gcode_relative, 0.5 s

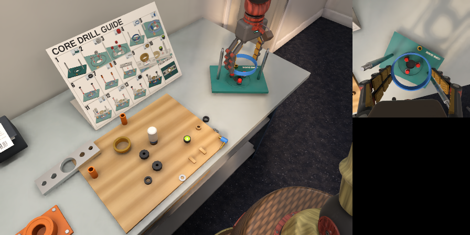R 538 -396 96, 0 -1 -100, -26 -97 1, 110. Camera 170 294 700, 46 -42 -78, -69 -72 -1

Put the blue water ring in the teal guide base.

G91 G1 X0.5 Y-0.1 Z-44.4 A0.0 B0.0 C0.0 S100.2
